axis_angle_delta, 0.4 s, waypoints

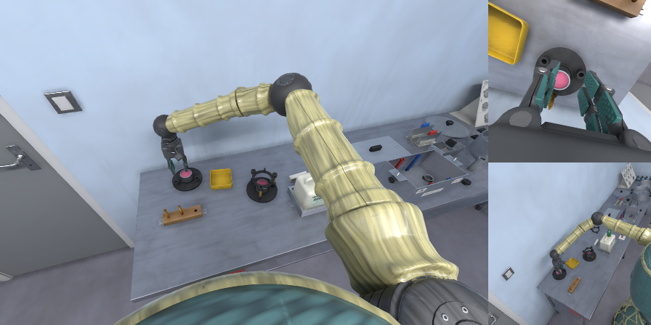R 840 36 153, 1 0 -100, 4 100 0, 42. Base. Head -20 46. Camera 127 -28 847, 66 -23 -71, -34 -94 0

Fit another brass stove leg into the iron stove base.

position: -15.3 3.3 -2.3; rotation: 0.01 1.00 0.06 0.6
base: 0.0 0.0 0.0
